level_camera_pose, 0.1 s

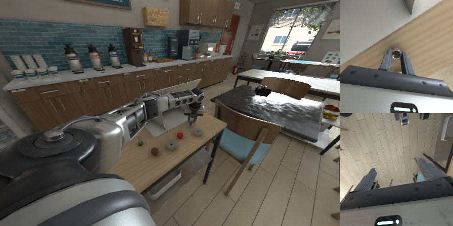R 373 35 -97, 0 100 0, -67 0 74, 110. L 142 438 596, 2 97 25, 100 1 -9, 24. Base. Head 48 32. Camera 480, 0 54 84, 100 0 0
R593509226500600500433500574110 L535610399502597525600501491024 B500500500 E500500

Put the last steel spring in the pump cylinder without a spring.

L532604394501597525600501494015 E499500
